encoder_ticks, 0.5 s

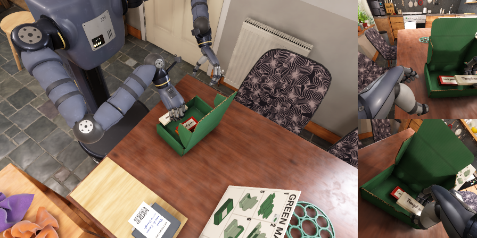R joints 67 17 -76 112 34 -107 90, 493 -4 864, 0 0 -100, 98 -18 0, 31, tips 15 26 123, 20 73 125, 4 72 125, -12 73 121, -28 69 110. L joints 90 75 -104 124 60 -34 80, 494 204 888, 2 -57 -82, -100 -7 2, 75, tips 15 -2 124, 21 -92 126, 4 -92 125, -13 -92 122, -27 -93 108. Torso joints 610. Base. Camera 775 -443 1612, -28 47 -84, 81 59 6
2815,2241,1179,3320,2431,829,3067,31,15,26,123,20,73,125,4,72,125,-12,73,121,-28,69,110,3076,2903,862,3462,2731,1666,2959,75,15,-2,124,21,-92,126,4,-92,125,-13,-92,122,-27,-93,108,610,0,0,2048

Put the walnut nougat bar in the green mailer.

2792,2170,1142,3110,2373,973,3021,17,16,40,120,21,63,124,4,68,124,-13,72,121,-28,69,110,3077,2904,862,3463,2732,1667,2958,75,15,-2,124,21,-92,126,4,-92,125,-13,-92,122,-27,-93,108,610,0,0,2048
